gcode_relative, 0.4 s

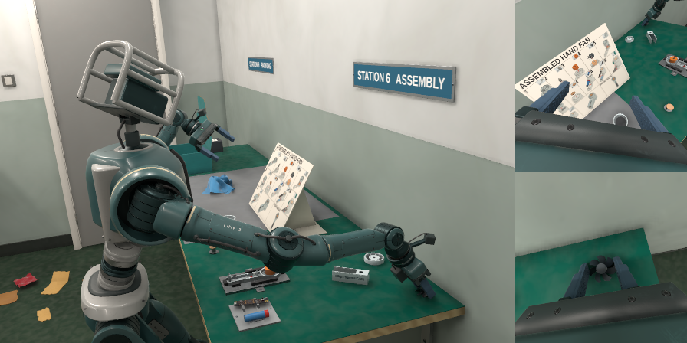R 732 -279 17, 54 0 -84, 1 -100 0, 46. L 350 421 315, 71 -40 -58, -68 -61 -41, 110. Base. Camera 39 -1219 694, 25 93 -28, 96 -28 -7

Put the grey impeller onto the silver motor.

T1 G91 G1 X-6.3 Y5.1 Z22.2 A0.0 B0.0 C0.0 S38.9
